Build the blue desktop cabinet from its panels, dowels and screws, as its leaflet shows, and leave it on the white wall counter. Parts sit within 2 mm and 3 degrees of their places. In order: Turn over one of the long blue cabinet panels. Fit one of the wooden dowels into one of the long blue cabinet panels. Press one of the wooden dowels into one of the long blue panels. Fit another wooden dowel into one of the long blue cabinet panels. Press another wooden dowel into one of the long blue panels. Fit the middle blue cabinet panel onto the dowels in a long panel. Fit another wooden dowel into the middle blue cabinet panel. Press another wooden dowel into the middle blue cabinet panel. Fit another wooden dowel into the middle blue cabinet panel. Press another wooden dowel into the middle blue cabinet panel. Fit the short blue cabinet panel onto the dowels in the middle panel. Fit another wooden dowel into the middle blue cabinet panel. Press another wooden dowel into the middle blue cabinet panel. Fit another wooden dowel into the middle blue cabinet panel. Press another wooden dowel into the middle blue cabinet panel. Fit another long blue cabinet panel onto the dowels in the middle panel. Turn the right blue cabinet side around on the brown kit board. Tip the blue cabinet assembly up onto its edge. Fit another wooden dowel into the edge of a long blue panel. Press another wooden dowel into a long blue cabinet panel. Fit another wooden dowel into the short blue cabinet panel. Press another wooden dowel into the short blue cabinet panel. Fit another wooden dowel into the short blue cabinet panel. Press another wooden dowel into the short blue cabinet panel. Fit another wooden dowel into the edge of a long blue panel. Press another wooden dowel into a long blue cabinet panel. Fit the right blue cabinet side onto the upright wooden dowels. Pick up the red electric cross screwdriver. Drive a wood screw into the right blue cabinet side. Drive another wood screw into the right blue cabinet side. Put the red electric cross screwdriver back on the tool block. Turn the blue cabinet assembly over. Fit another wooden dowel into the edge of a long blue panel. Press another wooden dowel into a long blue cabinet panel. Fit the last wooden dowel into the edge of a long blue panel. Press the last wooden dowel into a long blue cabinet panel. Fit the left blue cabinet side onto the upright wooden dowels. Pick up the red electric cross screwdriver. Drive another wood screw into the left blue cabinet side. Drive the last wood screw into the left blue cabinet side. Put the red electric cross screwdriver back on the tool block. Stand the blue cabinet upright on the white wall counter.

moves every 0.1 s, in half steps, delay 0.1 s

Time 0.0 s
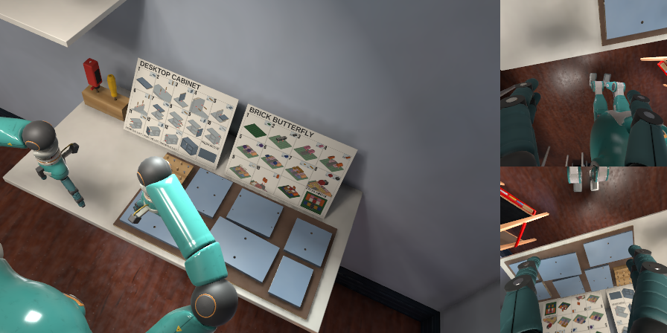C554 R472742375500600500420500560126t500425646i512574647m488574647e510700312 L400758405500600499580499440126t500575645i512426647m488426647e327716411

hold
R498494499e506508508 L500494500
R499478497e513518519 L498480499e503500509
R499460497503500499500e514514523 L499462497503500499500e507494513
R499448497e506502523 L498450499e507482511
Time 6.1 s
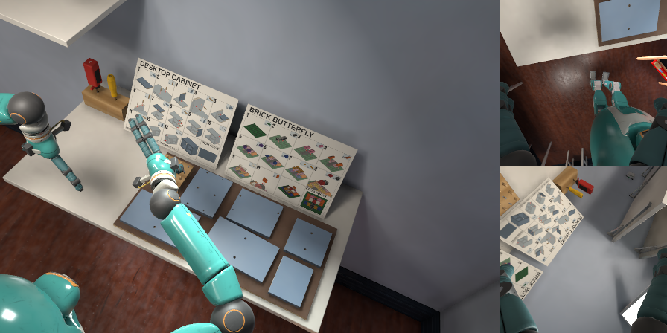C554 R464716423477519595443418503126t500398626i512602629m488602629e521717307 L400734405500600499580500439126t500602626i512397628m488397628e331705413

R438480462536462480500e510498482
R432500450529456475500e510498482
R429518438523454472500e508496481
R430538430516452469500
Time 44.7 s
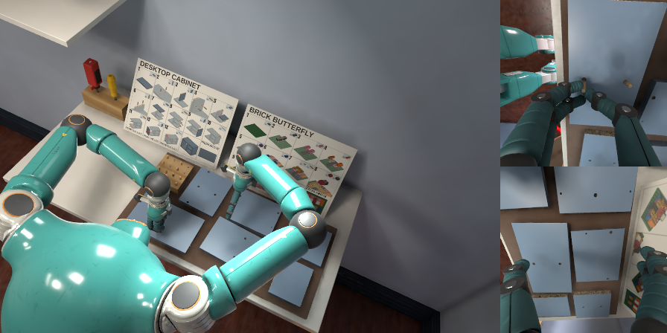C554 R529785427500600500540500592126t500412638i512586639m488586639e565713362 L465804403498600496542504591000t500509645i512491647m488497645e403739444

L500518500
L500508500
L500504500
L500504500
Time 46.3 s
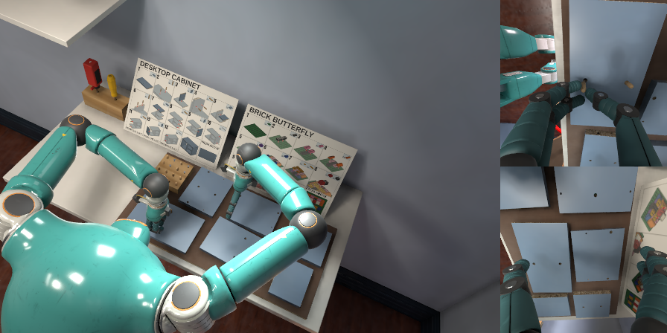C554 R529785427500600500540500592126t500412638i512586639m488586639e565713362 L464803402499600496542504591003t500511646i512489647m488494645e402739444

L490504491m500493501
L495504494i500499499
L499504497m500497501
L500508500m500498501
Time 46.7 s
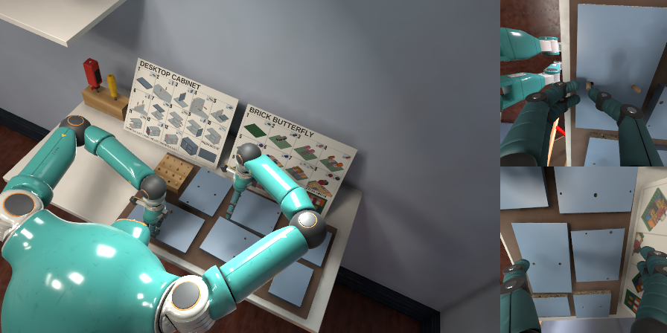C554 R529785427500600500540500592126t500412638i512586639m488586639e565713362 L462804400497600495541505591012t500516646i512486647m488487646e402740444

L500510500
L500512500
L499512502
L499512502
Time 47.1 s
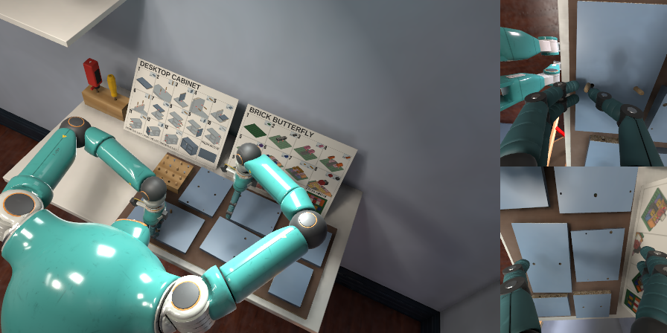C554 R529785427500600500540500592126t500412638i512586639m488586639e565713362 L462806400497600495542506591013t500516646i512486646m488486647e402741444

L500512500
L500512500
L500510500
L500506500
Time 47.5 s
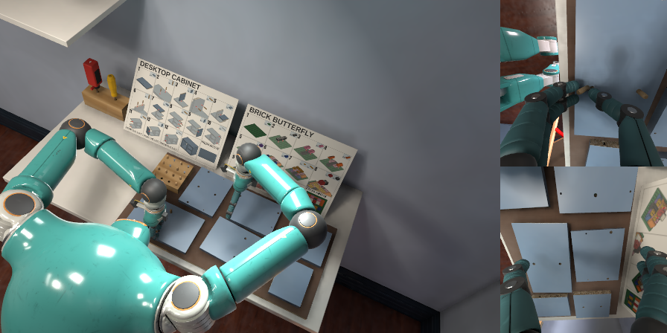C554 R529785427500600500540500592126t500412638i512586639m488586639e565713362 L462809400497600495542506591013t500516646i512486646m488486647e401743444

hold
hold
hold
hold
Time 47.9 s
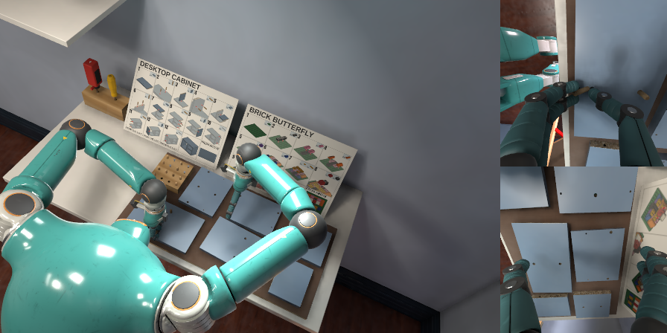C554 R529785427500600500540500592126t500412638i512586639m488586639e565713362 L462809400497600495542506591013t500516646i512486646m488486647e401743444

hold
hold
hold
hold
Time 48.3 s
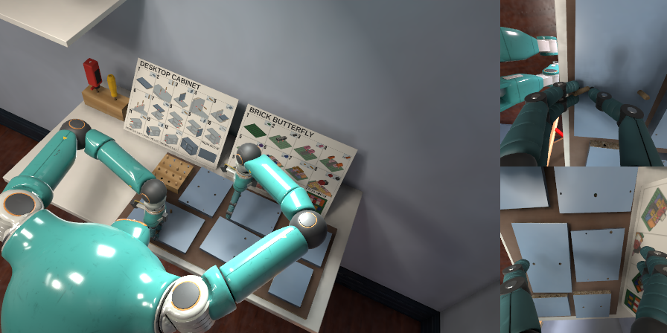C554 R529785427500600500540500592126t500412638i512586639m488586639e565713362 L462809400497600495542506591013t500516646i512486646m488486647e401743444

hold
L503500503
hold
L505500504
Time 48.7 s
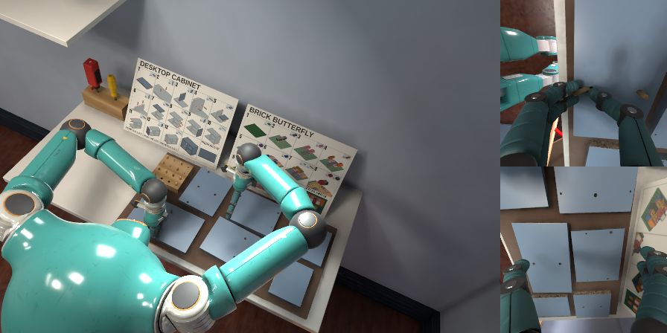C554 R529785427500600500540500592126t500412638i512586639m488586639e565713362 L463809401497600495541505591013t500516646i512486646m488486647e401743444

L505500506
L505500506
L503500505
L501500504
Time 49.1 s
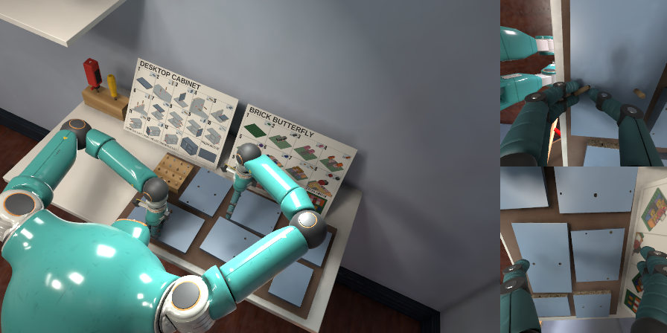C554 R529785427500600500540500592126t500412638i512586639m488586639e565713362 L464809402497600495542506591013t500516646i512486646m488486647e402743444

L501500504
hold
hold
hold
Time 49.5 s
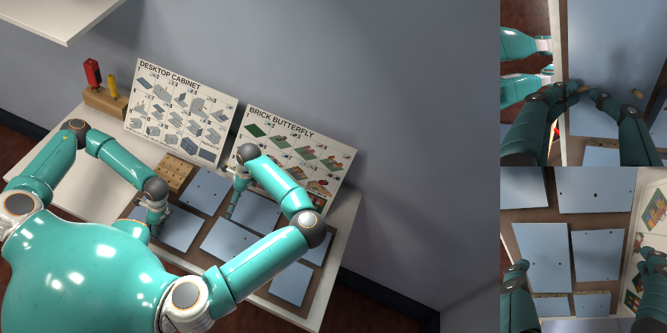C554 R529785427500600500540500592126t500412638i512586639m488586639e565713362 L464809402498600495542505591013t500516646i512486646m488486647e401743444

hold
hold
hold
L499480502
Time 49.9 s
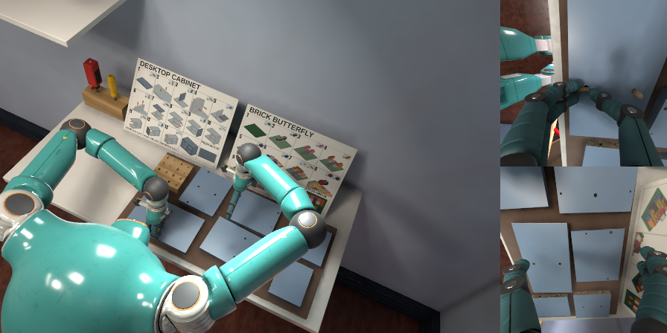C554 R529785427500600500540500592126t500412638i512586639m488586639e565713362 L464809402498600495541505591013t500516646i512486646m488486647e401743444

L497456503
L486438510e484454510
L471432514e467448511
L454434521
